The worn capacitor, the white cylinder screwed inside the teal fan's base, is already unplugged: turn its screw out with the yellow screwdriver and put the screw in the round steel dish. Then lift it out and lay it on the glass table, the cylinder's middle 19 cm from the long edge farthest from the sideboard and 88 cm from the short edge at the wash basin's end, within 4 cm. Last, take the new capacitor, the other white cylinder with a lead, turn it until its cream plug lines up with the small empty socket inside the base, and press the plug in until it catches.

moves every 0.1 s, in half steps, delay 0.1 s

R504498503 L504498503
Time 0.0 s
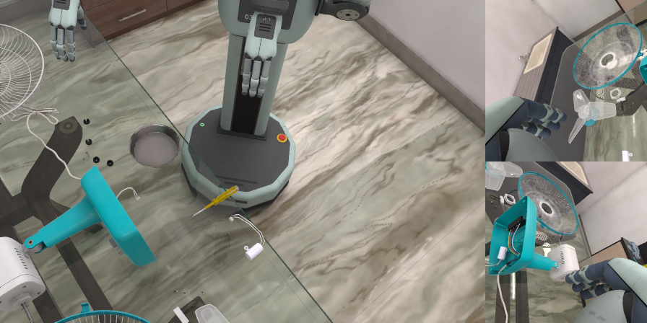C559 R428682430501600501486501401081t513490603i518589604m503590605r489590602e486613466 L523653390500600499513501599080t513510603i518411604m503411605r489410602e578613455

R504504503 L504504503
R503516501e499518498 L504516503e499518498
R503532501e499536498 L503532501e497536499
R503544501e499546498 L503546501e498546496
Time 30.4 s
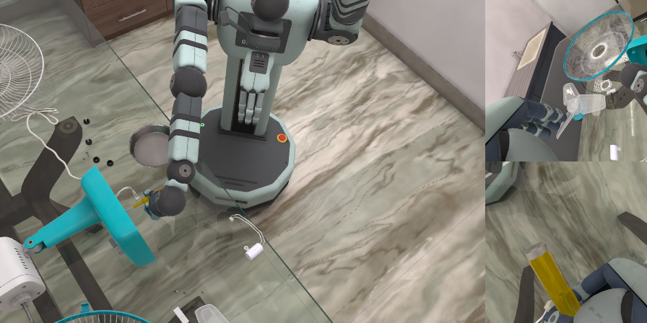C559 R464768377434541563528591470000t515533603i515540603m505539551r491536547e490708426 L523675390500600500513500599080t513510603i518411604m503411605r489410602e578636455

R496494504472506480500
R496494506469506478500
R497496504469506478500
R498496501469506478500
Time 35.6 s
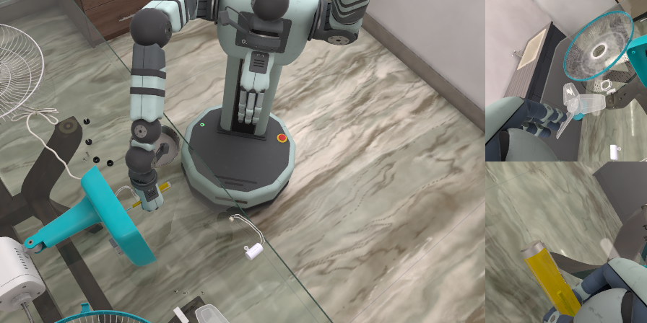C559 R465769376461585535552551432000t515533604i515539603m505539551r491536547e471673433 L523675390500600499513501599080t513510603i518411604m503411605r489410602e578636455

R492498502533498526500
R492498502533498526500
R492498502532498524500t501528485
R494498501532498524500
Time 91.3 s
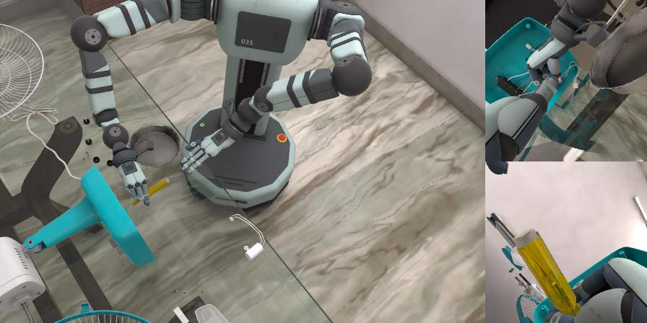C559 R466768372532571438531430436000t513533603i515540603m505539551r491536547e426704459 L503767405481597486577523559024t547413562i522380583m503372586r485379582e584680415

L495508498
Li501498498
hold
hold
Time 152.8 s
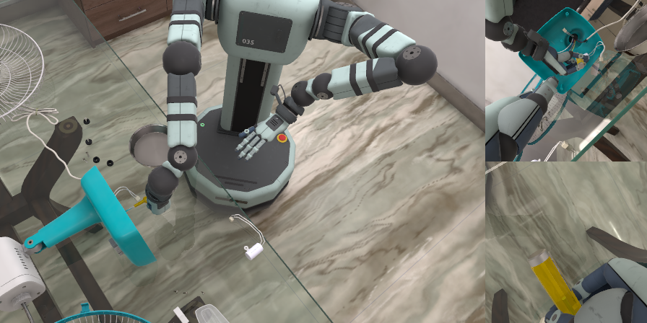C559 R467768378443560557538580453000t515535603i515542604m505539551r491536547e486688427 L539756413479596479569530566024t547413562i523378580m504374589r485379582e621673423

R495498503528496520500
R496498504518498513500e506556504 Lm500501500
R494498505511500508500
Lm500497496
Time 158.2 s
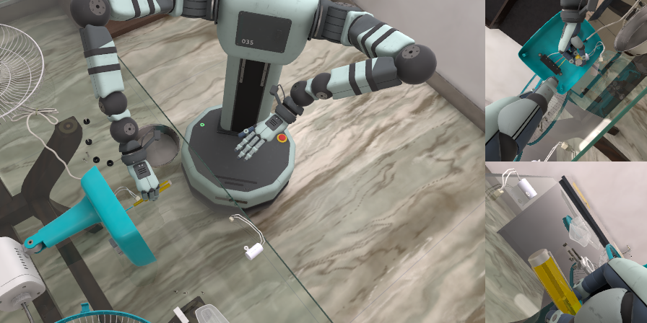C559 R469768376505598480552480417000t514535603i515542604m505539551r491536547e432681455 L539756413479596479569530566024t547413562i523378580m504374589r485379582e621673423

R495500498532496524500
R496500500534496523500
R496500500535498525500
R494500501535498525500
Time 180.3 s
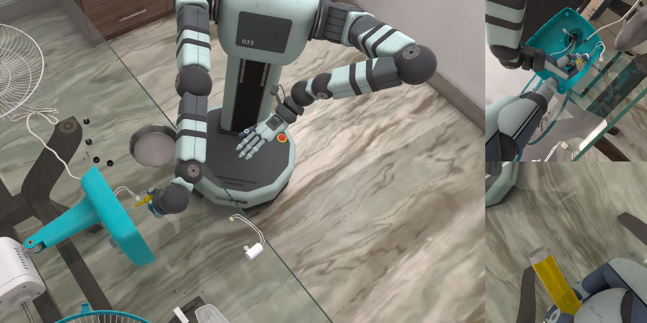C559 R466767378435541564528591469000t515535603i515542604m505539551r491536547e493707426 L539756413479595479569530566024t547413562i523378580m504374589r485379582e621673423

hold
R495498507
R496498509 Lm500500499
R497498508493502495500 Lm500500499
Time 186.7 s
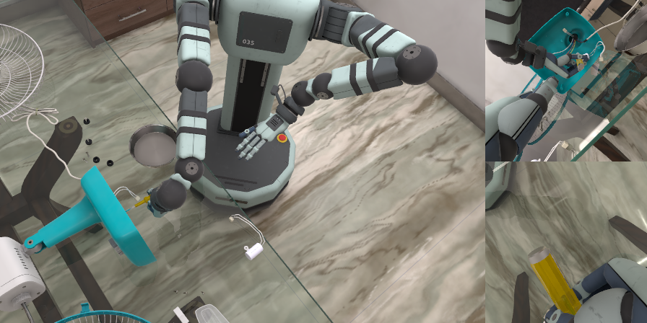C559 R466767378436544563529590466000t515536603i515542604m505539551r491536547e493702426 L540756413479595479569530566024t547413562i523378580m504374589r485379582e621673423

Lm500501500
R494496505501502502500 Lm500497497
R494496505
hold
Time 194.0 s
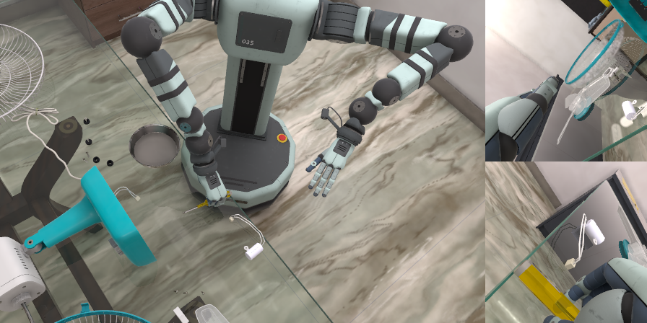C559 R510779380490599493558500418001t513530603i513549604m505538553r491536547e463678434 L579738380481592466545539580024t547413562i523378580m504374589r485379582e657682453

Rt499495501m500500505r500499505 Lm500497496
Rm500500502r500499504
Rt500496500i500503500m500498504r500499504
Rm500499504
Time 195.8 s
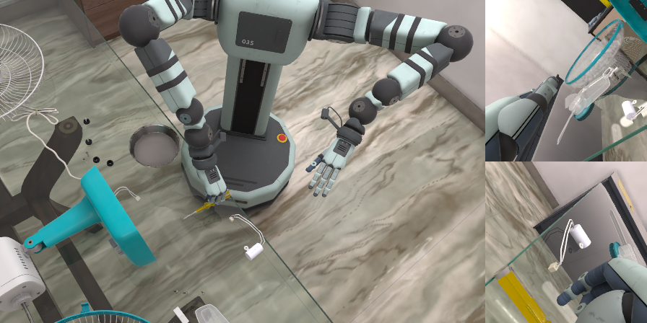C559 R509770380488599492558500418014t513521604i513558605m506536562r491534555e463672436 L579738380481592466545539580024t547413562i523378580m504374590r485379582e657682453

R445474496479508521500i500496499
R438482497477508525500t501511497i501488496m500500499r500500499
R436484498475506526500t500501500i499500500m500500501r500500501
R436484498474506524500t501506499i501494499m500501500r500500499
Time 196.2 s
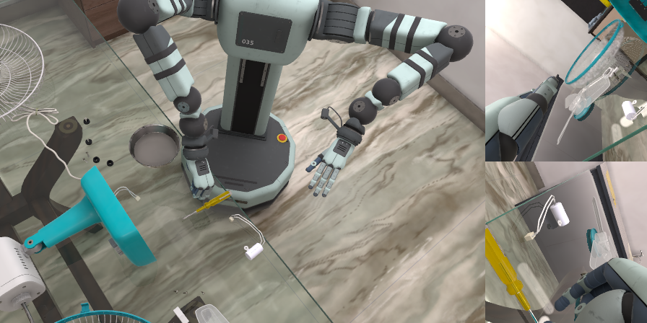C559 R497764379472593478554496416003t513527603i513549603m506536561r491534555e462666440 L578738380481592466545539580024t547413562i523378580m504374589r485379582e657682453

R437482495476508523500t499496502i499505502m500501501r500500501e494496505
R437482495477508525500
R436484496475508526500i499505501
R438484497474508524500t500498500
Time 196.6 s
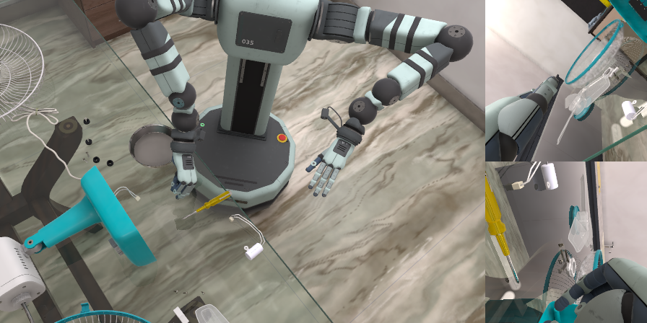C559 R483760377455581463551490414008t512525605i513553605m506537562r491534556e461664441 L578738380481592466545539580024t547413562i523378580m504374589r485379582e657682453

R439484495476508523500
R440488492478508522500
R442494491479508521500
R446504486482506518500
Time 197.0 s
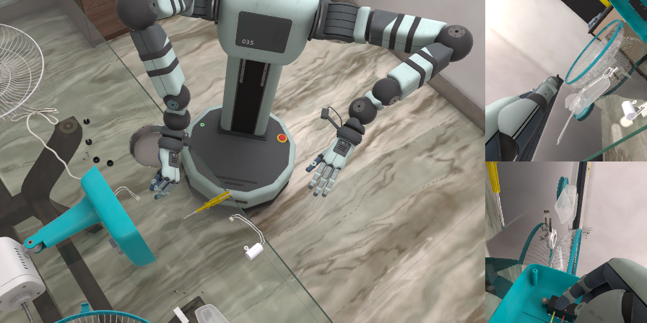C559 R470757375440565454548483414009t512524605i513554605m506537563r491534556e462665441 L578738380481592466545539580024t547413562i523378580m504374589r485379582e657682453

R452514479485504514500
R455524473487504513500
R457528472488504512500
R462526474491502509500
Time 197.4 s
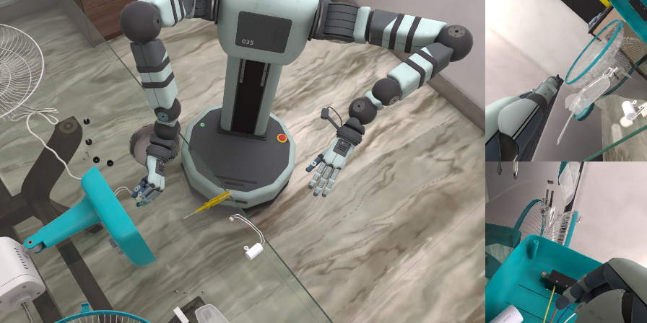C559 R459761370432553449547479414010t512524605i513554605m506537563r491534556e463670437 L578738380481592466545539580024t547413562i523378580m504374589r485379582e657682453

R470520479492502506500 Lm500501500
R484510490 Lm500497496
R493504499 Lm500497496
hold
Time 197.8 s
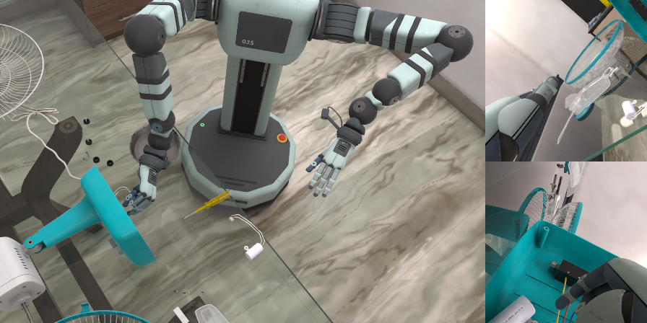C559 R455764366429548449547478415010t512524605i513554605m506537563r491534556e465676433 L579738380481592466545539580024t547413562i523378580m504375591r485379582e657682453

hold
hold
R494500501504496498500
R491498500509494496500e513484503
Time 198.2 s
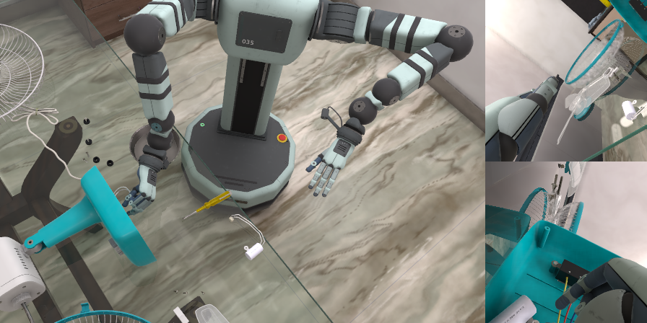C559 R454764366430550449547478414010t512524605i513554605m506537563r491534556e465676434 L579738380480592466545539580024t547413562i523378580m504374589r485379582e657682453

R493496499513494491500
R491496500517494489500
R490498498513494491500
R488502495509496496500
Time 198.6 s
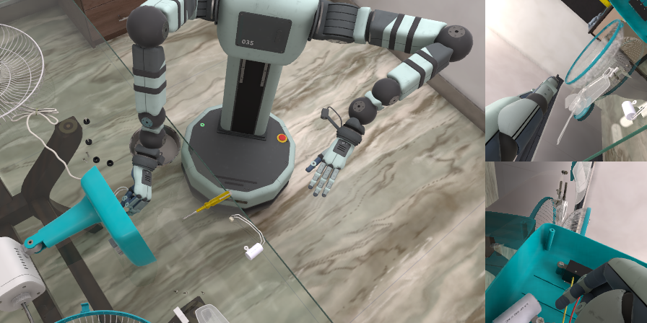C559 R453764365434558452549484414010t512524605i513554605m506537563r491534556e467671435 L578738380481592466545539580024t547413562i523378580m504374589r485379582e657682453

R485510492505498497500
R484514490
R488510495
hold
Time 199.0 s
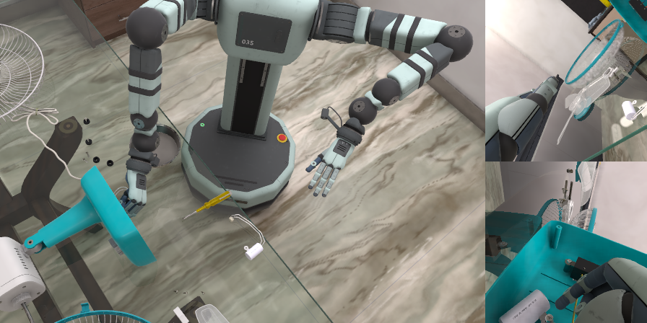C559 R450767363437562453550487414010t512524605i513554605m506537563r491534556e467672435 L578738380481592466545539580024t547413562i523378580m504374589r485379582e657682453

hold
hold
hold
R496502500
R492502497t500502500i500498500
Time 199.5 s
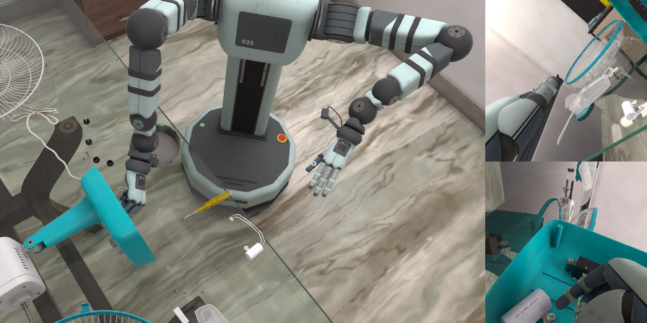C559 R449767363437562453550486414010t512524605i513554605m506537563r491534556e467673435 L578738380481592466545539580024t547413562i523378580m504374589r485379582e657682453

R495502498t500506500i500495500 Lm500501500
Lm500497497
Rt500505500i501495500
Rt500505500i501495500
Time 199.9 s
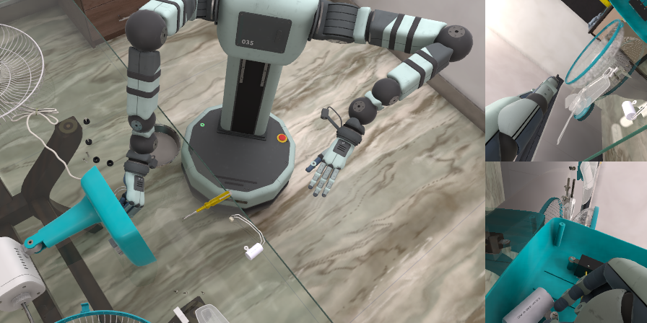C559 R449768363437562453550487414004t513528605i513551605m506537563r491534556e467674434 L578738380481592466545539580024t547413562i523378580m504375591r485379582e657682453

Rt500505500i501495500 Lm500500499
Rt500501500 Lm500500499
Rt501505498i501495498m500499499r500500499
Rt501507497i501493497m500500497r500500497 Lm500501500
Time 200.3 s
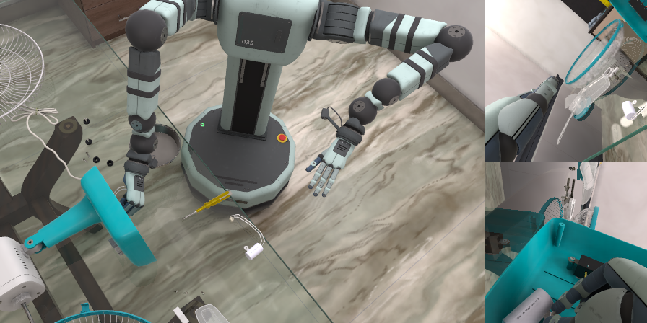C559 R449767363437562453550486414000t512531605i514548606m506537563r491534556e467673434 L578738380481592466545539580024t547413562i523378580m504374589r485379582e657682453

Rt501509497i501493497 Lm500497496
Rm500500497
Rt500507498m500500497r500500498
Rt500505499i500495499r500500498
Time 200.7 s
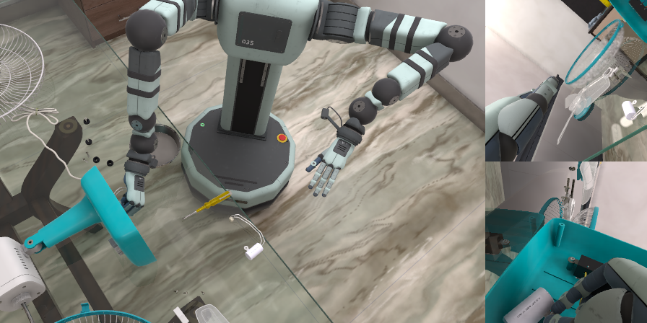C559 R449767363437562453550486414000t513532604i514546605m506537559r491534553e467673434 L578738380481592466545539580024t547413562i523378580m504375590r485379582e657682453

Rr500501498
Rt500506499
hold
R499498503
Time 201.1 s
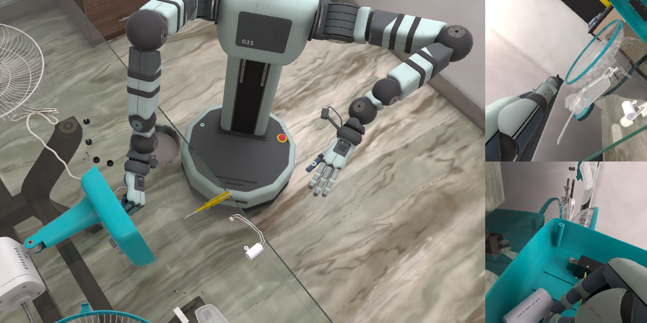C559 R449767363437562453550486414000t513531605i513547606m506537557r491534551e467673434 L579738380481592466545539580024t547413562i523378580m504374589r485379582e657682453

R503498505
R506498508
R509498509
R510498511
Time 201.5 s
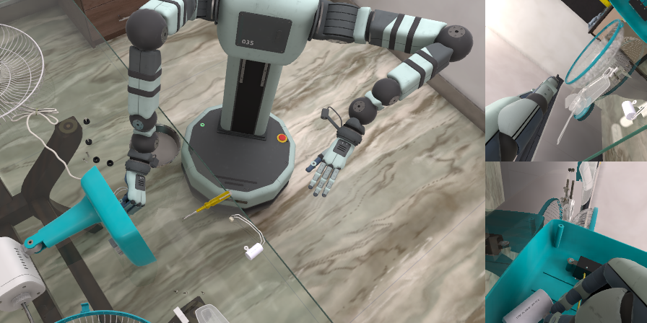C559 R450767363437562453550486414000t513534605i514545605m506537557r491535551e467673434 L578738380481592466545539580024t547413562i523378580m504374589r485379582e657682453

R512496512i501496499
R514492515 Lm500501500
R516492514t500504499 Lm500497496
R512494510t500505498i500495498 Lm500497496
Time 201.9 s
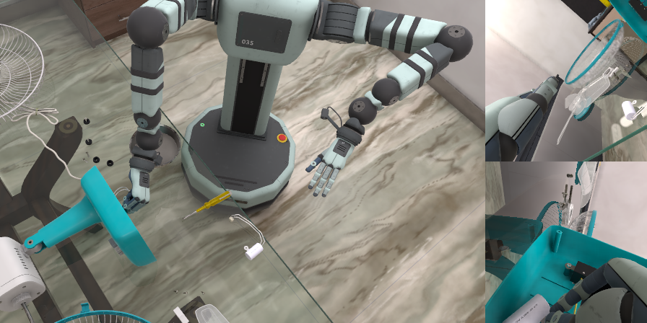C559 R452766366437562453550487414000t513534604i514544605m506537557r491535551e468671435 L578738380481592466545539580024t547413562i523378580m504374590r485379582e657682453

Rm500500499
Rt501506498i501494498r500500499
Rm500500499
R496500502500498500500t501503499i501497499r500501500
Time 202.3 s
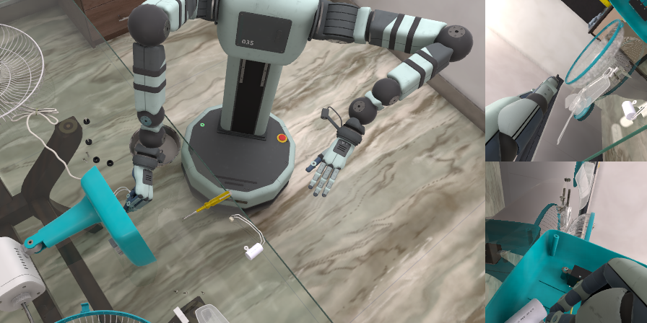C559 R454766366437562453550486414000t512535604i514543605m506537557r491535550e468670435 L578738380481592466545539580024t547413562i523378580m504374589r485379582e657682453

R493500499501494497500t500496500i499504500m500500503r500500503
R490500498501494497500t500490500i499510500m499500505r500499505
R490500498501494497500m499500505r500499504
R490500498501494497500i499507500m500499503r500499503
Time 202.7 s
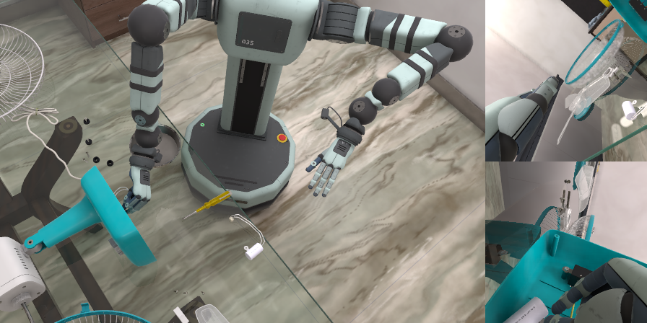C559 R453766366439563452553486416001t513529604i513549605m505537560r491534554e468670435 L578738380481592466545539580024t547413562i523378580m504374589r485379582e657682453

R489500496499494498500m500500501
R489500496m500500501
R490502494500498500500
R491500496
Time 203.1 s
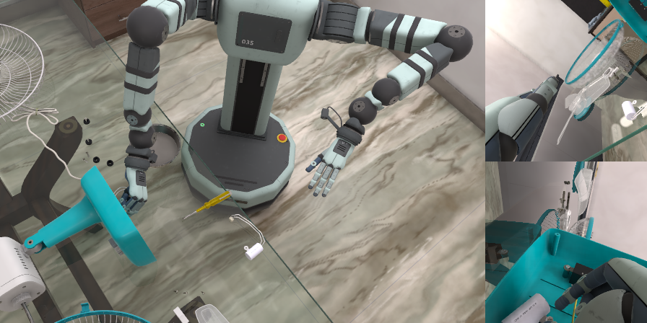C559 R451766365442564450555486418007t513525604i513553605m505537562r491533555e467671435 L578738380481592466545539580024t547413562i523378580m504374589r485379582e657682453

hold
hold
hold
R497500499
R494500496
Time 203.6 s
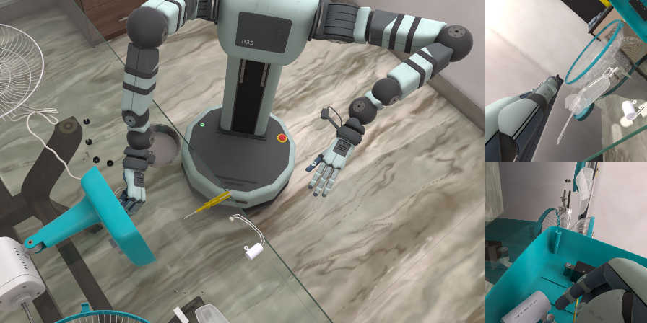C559 R450766364442564450556486418008t513525604i513554605m505537562r491533555e467672435 L578738380481592466545539580024t547413562i523378580m504374589r485379582e657682453

R491502496
R492502497 Lm500501500
Lm500497496
R498498501 Lm500497496
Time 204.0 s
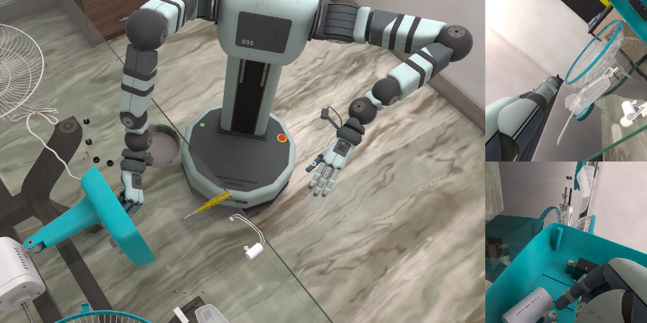C559 R448767363442564450555486418008t513525604i513554605m505537562r491533555e467673434 L578738380481592466545539580024t547413562i523378580m504375591r485379582e657682453

Rt500501500i500499500
Rt500504500i500496500
hold
Rt500504500i501496500
Rt500504500i501495500
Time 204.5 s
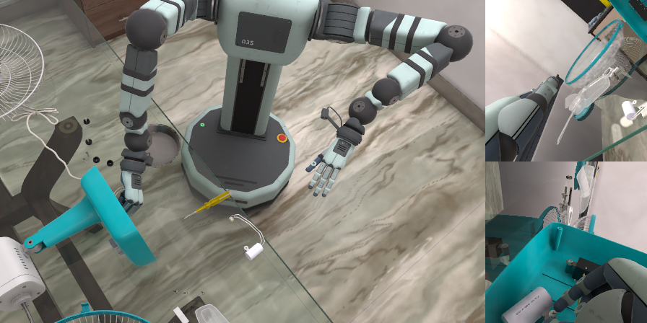C559 R448767363442564450555486418003t513528604i513550605m505537562r491533555e467673434 L578738380481592466545539580024t547413562i523378580m504374589r485379582e657682453

hold
Rt500504500i500495500
Rt500501499i500497499
Rt500506498i501493497m500500498r500501499
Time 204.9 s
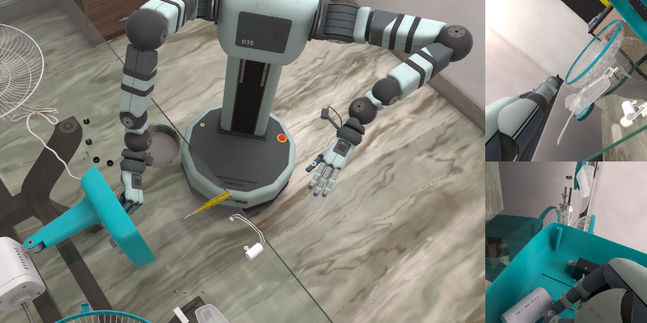C559 R448767363442564450555486418000t513531605i513548606m505537562r491533555e467673434 L578738380481592466545539580024t547413562i523378580m504374589r485379582e657682453

Rt501509497i502490496m500500497r500500497
hold
Rt501507498i501493498m500500497r500500498
Rt501505498i501494498r500500498
